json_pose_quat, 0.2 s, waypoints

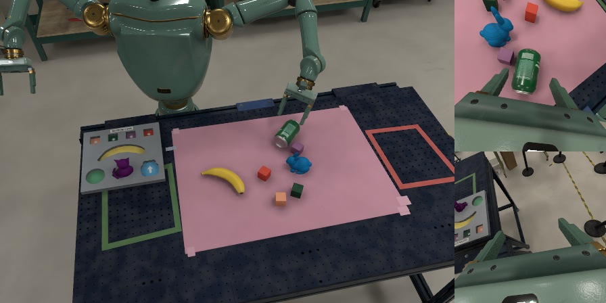R 363 -505 181, 73 12 -68, 15 -99 -2, 110. L 331 539 96, 54 -30 -79, -49 -87 0, 84. Base. Camera 1405 399 1170, -63 -6 -77, -9 100 -1
{"right": {"position": [0.363, -0.505, 0.181], "rotation": [0.037, -0.913, -0.064, -0.401], "gripper": 0.110}, "left": {"position": [0.331, 0.539, 0.096], "rotation": [0.080, 0.915, -0.241, 0.314], "gripper": 0.084}, "base": [0.000, 0.000, 0.000]}

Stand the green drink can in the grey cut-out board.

{"left": {"position": [0.329, 0.546, 0.095], "rotation": [0.079, 0.916, -0.240, 0.312]}}
